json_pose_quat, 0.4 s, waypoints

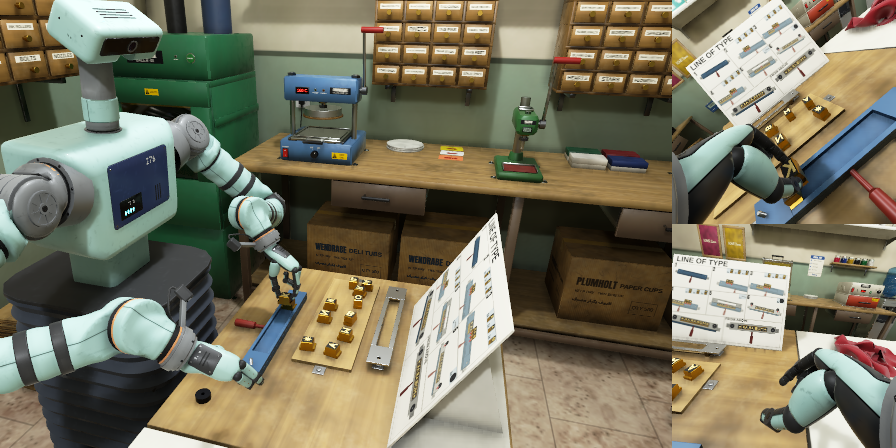R 423 -246 101, 20 59 -78, 95 -31 0, 22, tips 13 15 104, 13 63 105, 6 36 62. L 376 55 61, 1 -17 -98, -100 1 -1, 10, tips 12 -24 104, 12 -55 105, 5 -38 52. Base. Camera 705 -784 631, -23 89 -40, 97 25 1
{"right": {"position": [0.423, -0.246, 0.101], "rotation": [0.191, -0.765, -0.554, -0.267], "gripper": 0.022, "thumb": [0.013, 0.015, 0.104], "index": [0.013, 0.063, 0.105], "middle": [0.006, 0.036, 0.062]}, "left": {"position": [0.376, 0.055, 0.061], "rotation": [0.059, 0.701, -0.708, 0.064], "gripper": 0.010, "thumb": [0.012, -0.024, 0.104], "index": [0.012, -0.055, 0.105], "middle": [0.005, -0.038, 0.052]}, "base": [0.000, 0.000, 0.000]}

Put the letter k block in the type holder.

{"right": {"position": [0.423, -0.245, 0.100], "rotation": [0.192, -0.765, -0.555, -0.264]}, "left": {"position": [0.376, 0.055, 0.055], "rotation": [0.059, 0.700, -0.709, 0.064], "gripper": 0.000, "thumb": [0.014, -0.040, 0.099], "index": [0.015, -0.041, 0.100], "middle": [0.005, -0.037, 0.053]}, "base": [0.001, 0.000, 0.001]}
